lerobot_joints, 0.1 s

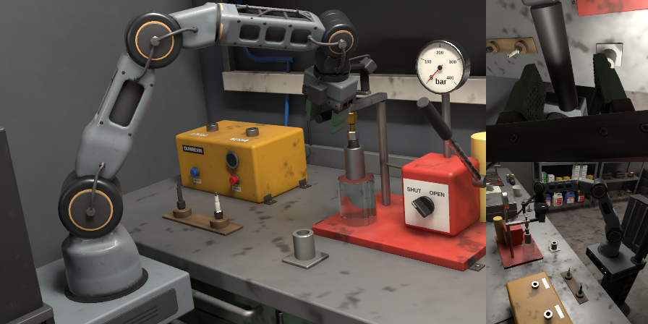R joints 33 23 79 22 82 -36, 504 -200 270, 16 34 -93, 2 -94 -35, 51. Torso joints 520. Camera -505 -1030 561, 65 71 -27, 71 -70 -11
{"j1.pos": 32.6, "j2.pos": 22.9, "j3.pos": 79.1, "j4.pos": 22.3, "j5.pos": 81.9, "j6.pos": -35.9, "grip.pos": 55, "t1.pos": 520.3}

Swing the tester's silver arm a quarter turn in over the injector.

{"j1.pos": 34.5, "j2.pos": 20.7, "j3.pos": 78.0, "j4.pos": 22.0, "j5.pos": 85.5, "j6.pos": -36.3, "grip.pos": 74, "t1.pos": 520.3}
